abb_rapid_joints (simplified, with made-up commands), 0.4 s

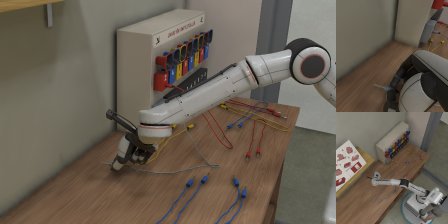R joints -30 45 75 -71 65 126, 801 244 20, 45 15 -88, 30 -95 -1, 0, tips 25 52 154, 26 79 156, 9 62 94, -14 57 84, -30 57 76. Torso joints 425. Base. Camera 173 1243 684, 39 -84 -37, -90 -43 4
MoveAbsJ [-29.8,45.0,75.4,-71.2,64.5,125.6], v10, fine, tool0;
g_MoveTo 0.0;
Set_thumb [24.5,52.0,154.0];
Set_index [26.0,79.4,155.9];
Set_middle [9.3,61.7,93.9];
Set_ring [-13.5,57.3,84.2];
Set_little [-30.1,57.4,75.8];
Set_torso [424.7];
Set_base [0.0,0.0,0.0];

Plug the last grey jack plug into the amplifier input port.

MoveAbsJ [-26.8,34.1,81.9,-68.3,67.1,119.4], v300, fine, tool0;
Set_thumb [25.5,62.0,150.0];
Set_index [28.0,70.5,152.0];
Set_middle [9.4,64.0,89.2];
Set_ring [-14.1,59.7,79.9];
Set_little [-30.4,59.0,71.9];
Set_base [0.0,0.1,0.0];
